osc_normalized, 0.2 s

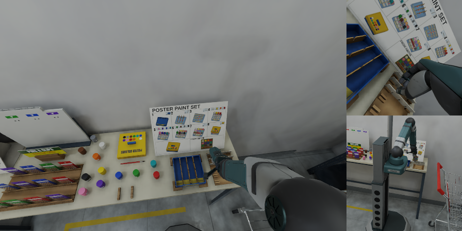R 200 511 76, 21 -1 -98, 0 100 0, 11, tips 15 34 125, 21 60 126, 4 60 125. Base. Head 83 52. Camera -54 248 825, 8 62 -78, 99 -12 0

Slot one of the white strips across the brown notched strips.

[0.000, 0.000, 0.000, 0.000, 0.000, 0.000, 0.75, 0.000, 0.000, 0.000, 0.000, 0.000, 0.000, 0.000, 0.000, 0.000, 0.269, 0.000, -0.001, 0.000, 0.000]
